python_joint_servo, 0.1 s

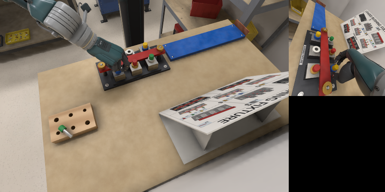R joints 52 89 -67 127 100 -45 -30, 382 -223 930, 0 3 -100, 50 87 2, 31, tips 15 24 124, 24 70 126, 6 70 125, -10 41 60, -22 40 54. Torso joints 698. Base. Camera 757 -259 1386, -43 17 -89, 37 93 0
arm.servo_j([0.912, 1.547, -1.164, 2.214, 1.743, -0.779, -0.530])
arm.gripper.move(0.031)
arm.move_thumb(0.015, 0.024, 0.124)
arm.move_index(0.024, 0.070, 0.126)
arm.move_middle(0.006, 0.070, 0.125)
arm.move_ring(-0.010, 0.041, 0.060)
arm.move_little(-0.022, 0.040, 0.054)
torso.move(0.698)
base.move(0.000, 0.000, 0.000)

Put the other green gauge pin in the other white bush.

arm.gripper.move(0.032)
arm.move_thumb(0.015, 0.023, 0.124)
arm.move_index(0.024, 0.071, 0.126)
arm.move_ring(-0.010, 0.040, 0.064)
arm.move_little(-0.022, 0.040, 0.057)
